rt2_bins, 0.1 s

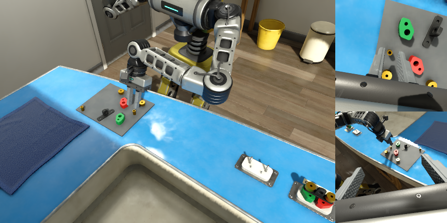R 250 -246 323, 46 77 -44, 86 -50 2, 110. L 427 103 62, 33 6 -94, 19 -98 0, 24. Base. Camera 784 671 688, -48 -51 -72, -71 70 -3

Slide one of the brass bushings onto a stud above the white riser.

0 128 128 128 128 128 128 0 128 128 122 128 128 128 199 128 128 128
